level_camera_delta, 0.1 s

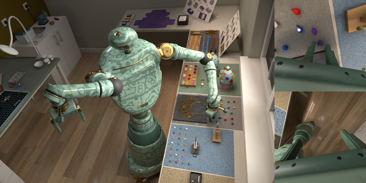R -452 812 694, 0 100 0, -90 0 -44, 110. L 316 1363 1073, 0 100 1, -71 0 -70, 28. Base. Camera 1397, -11 68 72, 99 16 0

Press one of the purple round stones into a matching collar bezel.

R500500500 L500500501500500499500 B500500500
